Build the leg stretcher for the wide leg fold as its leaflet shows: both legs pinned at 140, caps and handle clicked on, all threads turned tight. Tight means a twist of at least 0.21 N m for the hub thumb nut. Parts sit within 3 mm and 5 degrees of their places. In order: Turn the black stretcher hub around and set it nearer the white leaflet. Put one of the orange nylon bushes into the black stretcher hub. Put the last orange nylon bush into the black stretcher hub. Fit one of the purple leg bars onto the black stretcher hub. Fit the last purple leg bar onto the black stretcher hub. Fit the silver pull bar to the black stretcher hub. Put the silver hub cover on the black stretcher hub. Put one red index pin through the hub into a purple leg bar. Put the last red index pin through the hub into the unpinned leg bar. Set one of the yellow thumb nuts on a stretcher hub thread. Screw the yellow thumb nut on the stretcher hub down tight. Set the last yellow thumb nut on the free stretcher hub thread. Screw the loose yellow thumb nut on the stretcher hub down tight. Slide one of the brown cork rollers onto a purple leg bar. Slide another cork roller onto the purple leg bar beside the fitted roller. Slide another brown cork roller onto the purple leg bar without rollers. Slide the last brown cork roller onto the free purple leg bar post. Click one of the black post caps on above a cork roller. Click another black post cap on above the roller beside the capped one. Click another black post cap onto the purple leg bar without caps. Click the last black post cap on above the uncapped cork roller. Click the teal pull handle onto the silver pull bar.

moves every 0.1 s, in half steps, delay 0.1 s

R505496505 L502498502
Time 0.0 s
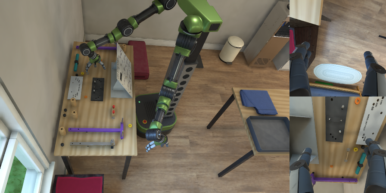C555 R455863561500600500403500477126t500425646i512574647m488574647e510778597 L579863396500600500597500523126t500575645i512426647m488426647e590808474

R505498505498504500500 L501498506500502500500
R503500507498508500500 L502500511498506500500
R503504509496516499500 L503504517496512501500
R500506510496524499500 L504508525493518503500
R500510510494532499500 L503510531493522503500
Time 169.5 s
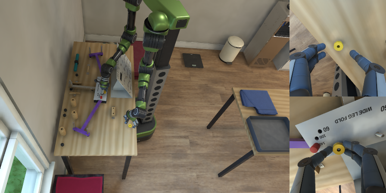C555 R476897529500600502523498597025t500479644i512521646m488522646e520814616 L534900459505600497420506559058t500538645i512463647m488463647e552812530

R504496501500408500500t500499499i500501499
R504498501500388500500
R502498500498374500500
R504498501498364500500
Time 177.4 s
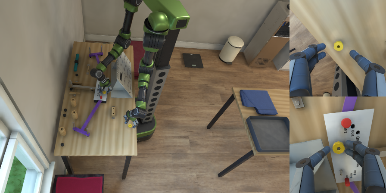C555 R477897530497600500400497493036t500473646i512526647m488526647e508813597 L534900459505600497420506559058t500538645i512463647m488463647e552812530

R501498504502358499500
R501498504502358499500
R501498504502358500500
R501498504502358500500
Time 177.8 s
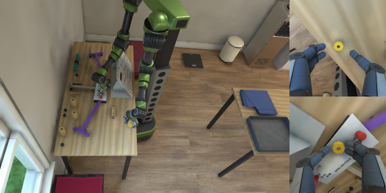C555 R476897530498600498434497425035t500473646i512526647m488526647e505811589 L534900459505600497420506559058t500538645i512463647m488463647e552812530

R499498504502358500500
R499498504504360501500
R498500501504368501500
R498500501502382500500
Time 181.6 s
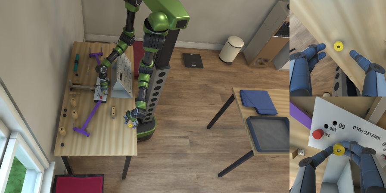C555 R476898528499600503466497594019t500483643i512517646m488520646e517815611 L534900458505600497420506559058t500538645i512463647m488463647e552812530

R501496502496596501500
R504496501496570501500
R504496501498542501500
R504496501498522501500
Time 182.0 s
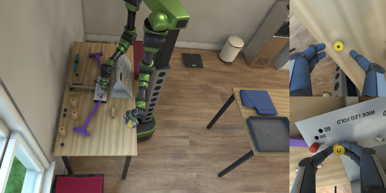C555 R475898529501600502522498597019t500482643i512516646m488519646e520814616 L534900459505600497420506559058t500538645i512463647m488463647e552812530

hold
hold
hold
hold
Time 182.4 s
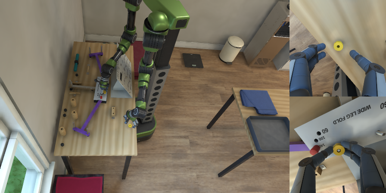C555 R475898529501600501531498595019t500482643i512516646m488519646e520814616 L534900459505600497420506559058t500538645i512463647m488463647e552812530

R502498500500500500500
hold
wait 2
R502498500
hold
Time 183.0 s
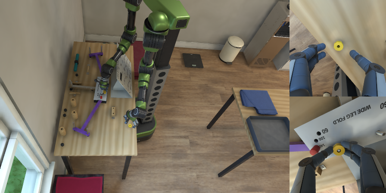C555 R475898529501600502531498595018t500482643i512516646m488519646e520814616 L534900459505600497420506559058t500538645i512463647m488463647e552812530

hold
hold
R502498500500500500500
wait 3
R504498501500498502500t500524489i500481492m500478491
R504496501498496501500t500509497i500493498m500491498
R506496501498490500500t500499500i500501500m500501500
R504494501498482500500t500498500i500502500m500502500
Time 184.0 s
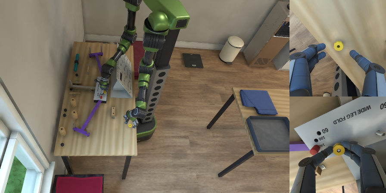C555 R475898529500600502530498595020t500481644i512518646m488520647e520814616 L534900459505600497420506559058t500538645i512463647m488463647e552812530

R504494501500466500500t500498500i500502500m500503500
R504494499500450500500t500497500i500503500m500504500
R506494501500428500500i500503499
R506496501500410500500t500498499
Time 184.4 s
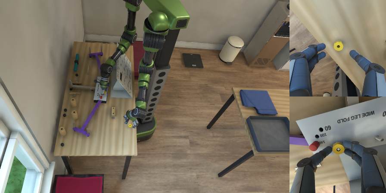C555 R476897529500600502512498599028t500478644i512521646m488524647e520814616 L534900459505600497420506559058t500538645i512463647m488463647e552812530

R504498501500388500500t500499500i500504500
R502498500500374500500t500498501m500501500
R502498500500362500500
R502498500498360500500t500498501
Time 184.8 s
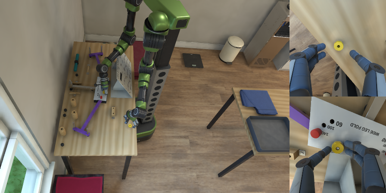C555 R477897529499600503454497589032t500475644i512524646m488525647e517815611 L535900459505600497420506559058t500538645i512463647m488463647e552812530

R504498501499358498500t500498501
R503498503500358498500
R503498505502358499500i500501501
R503498505502358499500
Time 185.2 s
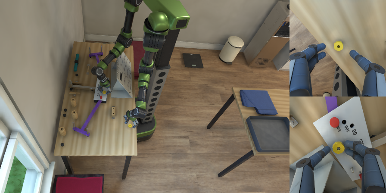C555 R477897529497600501405497531035t500473646i512525646m488526647e511814602 L534900459505600497420506559058t500538645i512463647m488463647e552812530

R501498504502358499500i500501500
R501498504502358499500
R501498504502358499500
R501498504502358499500
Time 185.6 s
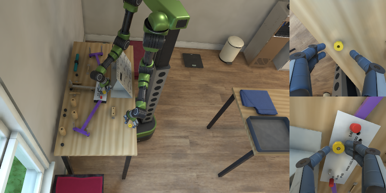C555 R476898530497600499411497455035t500473646i512526647m488526647e505812592 L534900459505600497420506559058t500538645i512463647m488463647e552812530

R501498504502358500500
R499496504502358500500
R499498504502358500500
R499498504502360500500
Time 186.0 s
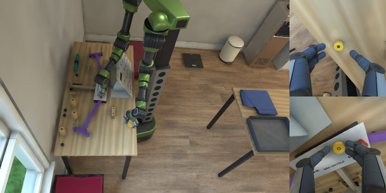C555 R476897530498600498467497406036t500473646i512526646m488526647e506811588 L535900459505600497420506559058t500538645i512463647m488463647e552812530

R499500504502368500500
R498500501502380500500
R500502502502404500500
R500502502502430500500
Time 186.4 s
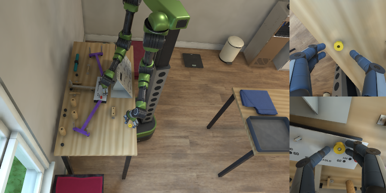C555 R476897530500600498537498407036t500473646i512526646m488526647e510812591 L535900459505600497420506559058t500538645i512463647m488463647e552812530

R501504502501460502500
R500502502500480502500
R502500500
hold
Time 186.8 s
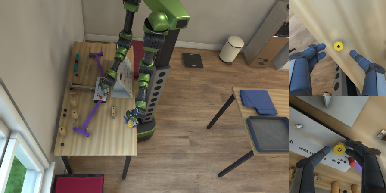C555 R475898530500600498558499419036t500473646i512526646m488526647e511813593 L535900459505600497420506559058t500538645i512463647m488463647e552812530

hold
R501500502500502500500t500505500i500496500m500495500
R501500502500506500500i500490500
R501500502500512500500t500505500i500494500m500495500
R501498502500520500500t500505500i500495500m500498500
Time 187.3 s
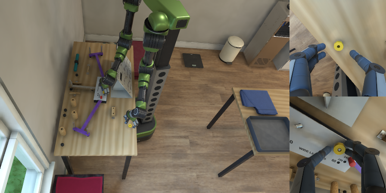C555 R476898530500600498558499418029t500477646i512523647m488523647e512813594 L535900459505600497420506559058t500538645i512463647m488463647e552812530

R501498502500534500500t500501499i500499499
R501498502500550500500t500508497i500492498m500492498
R501500502498570500500t500518492i500484494m500483494
R501500502498590500500t500528485i500476490m500474489
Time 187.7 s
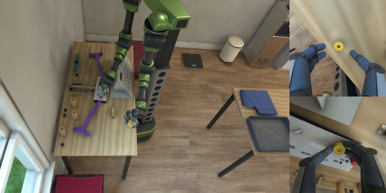C555 R476898530500600498544499410023t500481645i512520646m488522647e511812592 L535900459505600497420505559058t500538645i512463647m488463647e552812530

R501498502498612500500t500529483i500475488m500474488
R503498503500628500500t500529484i500474488m500473488
R502498500500638500500t500528485
R502498500500642498500
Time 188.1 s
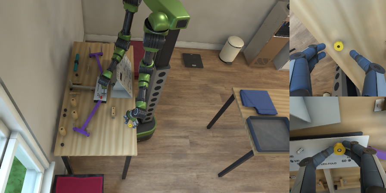C555 R476898530499600497491497400019t500484643i512519646m488520646e508811588 L535900459505600497420505559058t500538645i512463647m488463647e552812530

R502496500500642498500
R502496500500644498500
R502498500500644498500
R500498500499644498500
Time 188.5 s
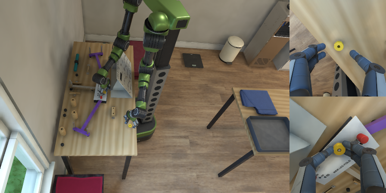C555 R477898530497600499425497434019t500484643i512519646m488520646e505811589 L535900458505600497420505559058t500538645i512463647m488463647e552812530

R500498502499644498500
R500498502499644498500
R500498502499644498500
R500498502498644500500
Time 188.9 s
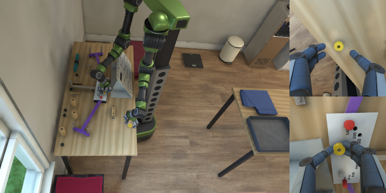C555 R477898529497600501400497505019t500483643i512518646m488520646e507813596 L535900458505600497420505559058t500538645i512463647m488463647e552812530

R500498502498644500500
R499498504498644500500
R499498504496644499500
R499498504496644499500
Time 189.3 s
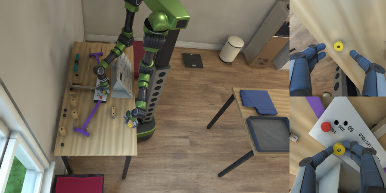C555 R476898528498600503432497574019t500483643i512518646m488520646e514814606 L534900458505600497420505559058t500538645i512463647m488463647e552812530

R499498504496634501500
R499496504496622501500
R501496502496596501500
R501496502496570501500
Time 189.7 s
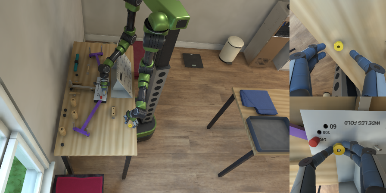C555 R476898528500600503500497600019t500483643i512518646m488519646e519815614 L534900458505600497420506559058t500538645i512463647m488463647e552812530

R501496502498542501500
hold
hold
hold
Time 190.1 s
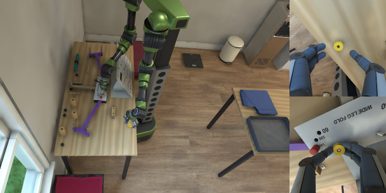C555 R476898529501600502530498595019t500483643i512518646m488519646e520814616 L534900459505600497420506559058t500538645i512463647m488463647e552812530

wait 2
Rt500515494i500487496m500487496
R503496503500496500500t500501500i500499500m500499500
R503496503500488500500t500499500i500501500m500501500
R504496501500480500500t500498500i500503500m500503500
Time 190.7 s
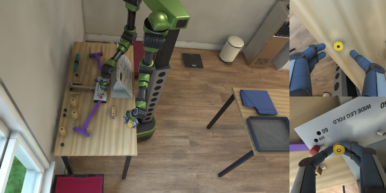C555 R476898529501600502531498595020t500481644i512518646m488520647e520814616 L534900459505600497420506559058t500538645i512463647m488463647e552812530

R504494501500466502500t500498499i500503499m500504499
R504494501500450500500t500498500i500504500m500504500
R504496501500430500500t500498500
R504498501500410500500t500498500
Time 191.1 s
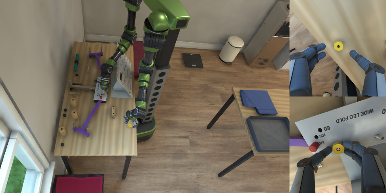C555 R476898529500600502516498599027t500478644i512522646m488523646e520814616 L535900459505600497420506559058t500538645i512463647m488463647e552812530

R504498501500388500500
R502498500498372500500
R502498500498362500500t500499500i500502500m500501500
R502498500498360500500t500498501
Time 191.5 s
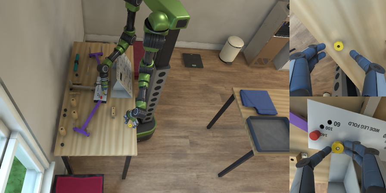C555 R477898529499600503462497593031t500476644i512523646m488525647e517815611 L535900459505600497420506559058t500538645i512463647m488463647e552812530

R504498501500358500500t500498501i500502500m500501500
R503498503500358498500t500498501
R503498503502358499500
R501496504502358499500
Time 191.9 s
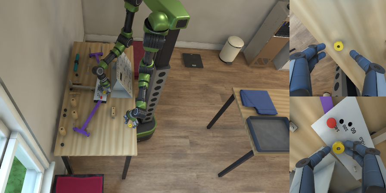C555 R477898529497600501408497540034t500474645i512525646m488525647e511814602 L534900459505600497420506559058t500538645i512463647m488463647e552812530

R501496504502358499500t500499500
R501498504502358499500
R501498506502358499500
R501498506502358500500
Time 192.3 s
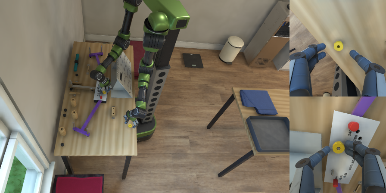C555 R476898530497600499407497464035t500473645i512526646m488526647e505812592 L534900459505600497420506559058t500538645i512463647m488463647e552812530

R501498504502358500500
R500498502502358500500
R500498502502358500500
R499498504502360500500
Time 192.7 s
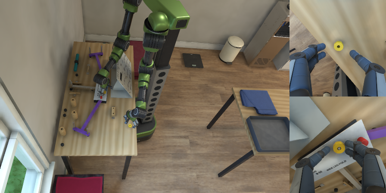C555 R476898530498600497458497409035t500473645i512526646m488526647e506811588 L534900459505600497420506559058t500538645i512463647m488463647e552812530

R499500504502368500500
R497502503504380501500
R500502502502404500500
R500502502501430502500
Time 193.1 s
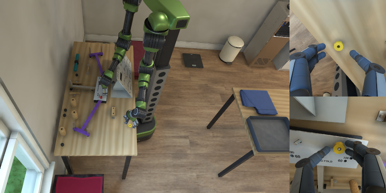C555 R476898530500600497530498405035t500473645i512526646m488526647e510812591 L535900459505600497420506559058t500538645i512463647m488463647e552812530

R501502502500460502500
R501502502500480502500
R502500500
hold
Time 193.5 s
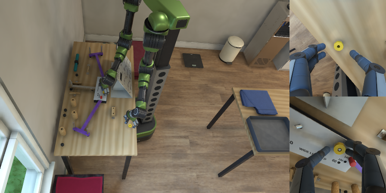C555 R475898530500600498557498418035t500473645i512526646m488526647e512813594 L535900459505600497420506559058t500538645i512463647m488463647e552812530

hold
R501498502500502500500t500503500i500496500m500496500
R501500502500506500500t500510500i500490500m500495500
R501500502500512500500i500496500m500495500
R501500502500518500500t500504500i500499500m500499500
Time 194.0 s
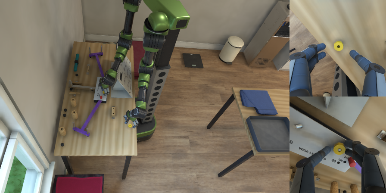C555 R476898530500600498558499418029t500476645i512522646m488523647e512813594 L535900459505600497420506559058t500538645i512463647m488463647e552812530

R501498502500530500500t500501499i500497499m500497499
R501500502500540500500t500513495i500486496m500487496
R500498502500548500500t500525487i500477491m500477491
R500500502500552500500t500530483i500474488m500472488
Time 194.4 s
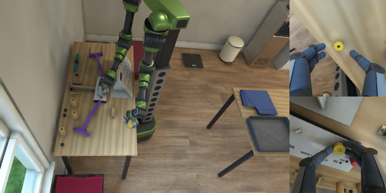C555 R476898530500600498546498411022t500482644i512520646m488522647e511812592 L535900459505600497420505559058t500538645i512463647m488463647e552812530

R500498502500554500500i500475489
R500498502500552500500t500528485i500475489m500472488
R500496502500544500500
R500498502500532500500
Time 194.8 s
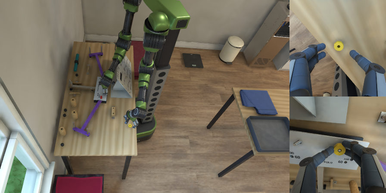C555 R476898530499600498520498402019t500484643i512518646m488521646e509812589 L535900459505600497420505559058t500538645i512463647m488463647e552812530

R498498501500524500500
R498498501500520500500
R498496501500518500500
R498496501500520500500
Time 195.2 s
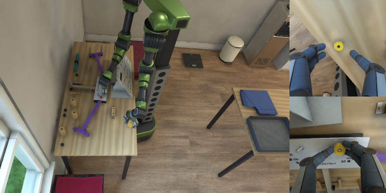C555 R476898530499600498504498400019t500484643i512518646m488521646e508811588 L535900459505600497420505559058t500538645i512463647m488463647e552812530

R500498502500530500500
R500498502500540502500
R500498502500548502500
R500496502500552500500
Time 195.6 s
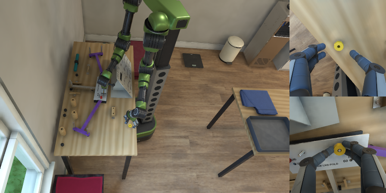C555 R477898530499600498490498401019t500484643i512518646m488521646e507811588 L535900458505600497420505559058t500538645i512463647m488463647e552812530

R500496502500554500500
R499496504500554500500
R499498504500554500500
R499498504500554500500
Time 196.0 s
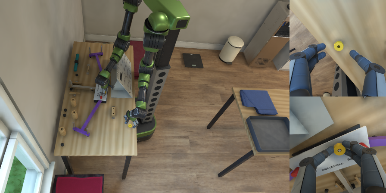C555 R477898530498600498463498407019t500484643i512518646m488521646e506811587 L535900458505600497420505559058t500538645i512463647m488463647e552812530

R499498504500554500500
R499496504500556500500
R499496504500556500500
R499498504500556500500
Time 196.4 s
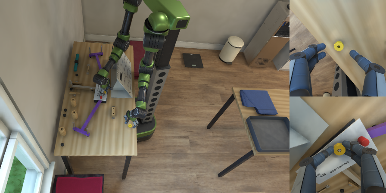C555 R477898530498600498438497422019t500484643i512518646m488521646e505811588 L535900458505600497420505559058t500538645i512463647m488463647e552812530

R499498504500554500500
R499498504500554500500
R499496504500554500500
R499496504500554500500
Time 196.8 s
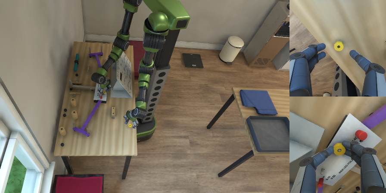C555 R477898529497600499418497443019t500484643i512518646m488521646e505811590 L535900458505600497420505559058t500538645i512463647m488463647e552812530

R499496504500554500500
R499498506500554500500
R499498506500556500500
R499496506500554500500
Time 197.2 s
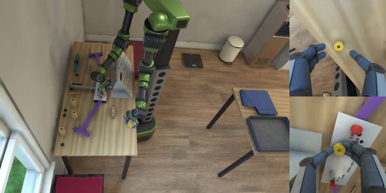C555 R477898529497600500405497469019t500484643i512518646m488521646e505812592 L535900458505600497420505559058t500538645i512463647m488463647e552812530

R501496506500544500500
R501498506500534500500
R501498506500526500500
R501496506500522500500
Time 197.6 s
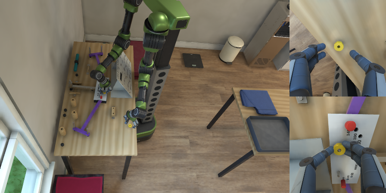C555 R477898529497600501400497493019t500484643i512518646m488521646e506813595 L535900458505600497420505559058t500538645i512463647m488463647e552812530

R501496506500520500500
R501498506498518500500
R501498506500518500500t500527486
R501496506500518500500
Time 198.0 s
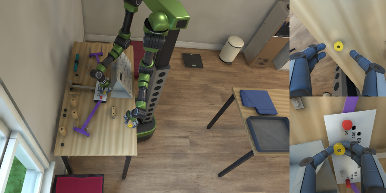C555 R477898529497600501400497505019t500484643i512518646m488521646e507813596 L534900458505600497420505559058t500538645i512463647m488463647e552812530

R501496506500518500500
R501498506500518500500
R501498506500520500500
R501498506500520500500
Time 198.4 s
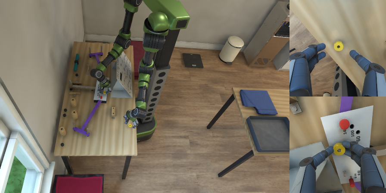C555 R477898529498600501401498514019t500483644i512518646m488520646e508813597 L534900458505600497420505559058t500538645i512463647m488463647e552812530

R501496506500520500500
R501496506500518500500
R501498502500496500500
hold
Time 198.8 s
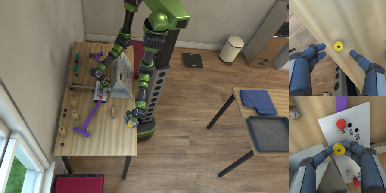C555 R477898529498600501403498524019t500483644i512517646m488520646e508813599 L534900458505600497420505559058t500538645i512463647m488463647e552812530

hold
hold
hold
R501496504500514500500
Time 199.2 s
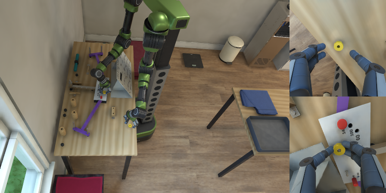C555 R477898529498600501402498520019t500483644i512518646m488520646e508813598 L534900459505600497420506559058t500538645i512463647m488463647e552812530

R501494504498530500500
R501494504498544500500
R501494504498550500500
R501494502500552500500
